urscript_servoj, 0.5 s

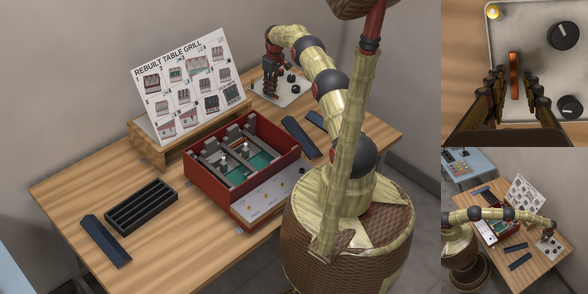R joints 37 72 13 35 0 60 -37, 684 -501 35, 0 0 -100, -1 -100 0, 27. Torso joints 293. Base. Camera -389 1013 1503, 48 -53 -70, -74 -67 0
servoj([0.6545, 1.2540, 0.2346, 0.6086, 0.0020, 1.0390, -0.6473])
rq_move(203)
set_torso([0.293])
set_base([0.000, 0.000, 0.0000])

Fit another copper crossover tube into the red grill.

servoj([0.6541, 1.2651, 0.2339, 0.6020, 0.0020, 1.0334, -0.6471])
rq_move(243)
set_base([0.000, 0.000, -0.0002])
